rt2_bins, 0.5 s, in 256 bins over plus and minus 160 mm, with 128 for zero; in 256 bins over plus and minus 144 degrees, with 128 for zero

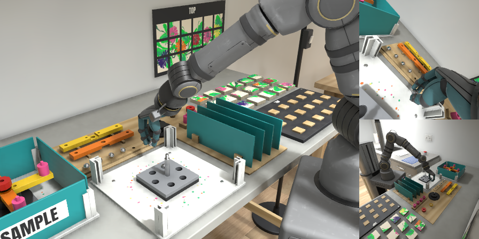R 526 65 54, 1 0 -100, 94 -35 1, 9, tips 12 27 105, 21 48 106, 6 50 106. Base. Camera 133 714 478, 39 -81 -43, -90 -43 0

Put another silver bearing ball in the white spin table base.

0 71 148 122 128 128 128 255 128 128 128 128 128 128 128 128 128 128 128 128
